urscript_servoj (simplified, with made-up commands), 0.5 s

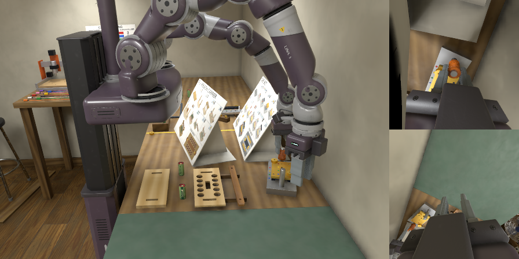R joints 22 41 23 89 1 27 26, 452 -345 1078, 0 1 -100, -75 -66 -1, 32. L joints -15 73 17 57 0 33 104, 532 62 945, 0 0 -100, 100 -2 0, 29. Torso joints 945. Base. Camera 188 -994 1488, 0 92 -39, 100 -2 -3
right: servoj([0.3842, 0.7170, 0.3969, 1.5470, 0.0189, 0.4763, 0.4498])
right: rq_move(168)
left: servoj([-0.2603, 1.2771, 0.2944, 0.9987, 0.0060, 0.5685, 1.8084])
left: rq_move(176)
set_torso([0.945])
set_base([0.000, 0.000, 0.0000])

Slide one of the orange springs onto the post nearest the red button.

left: servoj([-0.2609, 1.3485, 0.2857, 0.9458, 0.0051, 0.5569, 1.8096])
left: rq_move(148)
set_base([0.000, 0.000, 0.0001])
